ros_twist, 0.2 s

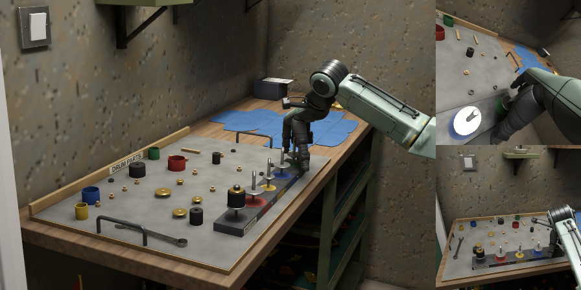R 458 -28 54, 0 0 -100, 77 -64 0, 82, tips 20 -13 148, 20 125 148, 8 52 90, -13 48 80. Base. Camera -164 1154 514, 57 -76 -31, -80 -60 1

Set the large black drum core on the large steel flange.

twist: {linear: {x: 0.000, y: 0.000, z: 0.057}, angular: {x: 0.00, y: 0.00, z: 0.00}}
gripper: {position: 0.069}
thumb: {thumb_x: 0.001, thumb_y: 0.039, thumb_z: 0.000}
index: {index_x: 0.002, index_y: -0.042, index_z: 0.002}
middle: {middle_x: 0.000, middle_y: 0.000, middle_z: 0.000}
ring: {ring_x: 0.000, ring_y: 0.000, ring_z: 0.000}
cmd_vel: {linear: {x: 0.000, y: 0.000}, angular: {z: 0.00}}
